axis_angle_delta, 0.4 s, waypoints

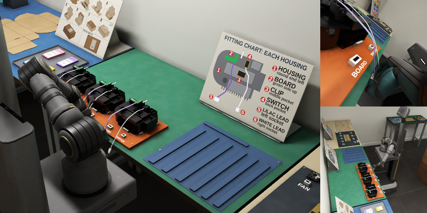R 308 262 -14, 17 -3 -99, 2 -100 4, 5, tips 14 25 90, 15 49 92, 6 37 54. Base. Camera -512 -936 1079, 57 61 -55, 73 -69 -1

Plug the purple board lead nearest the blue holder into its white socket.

position: 0.3 0.5 4.5; rotation: 0.00 1.00 -0.07 7.6; gripper: 0.0; thumb: 0.2 1.0 -0.4; index: 0.2 -1.0 -0.5; middle: 0.0 0.0 0.0
base: 0.0 0.0 0.0
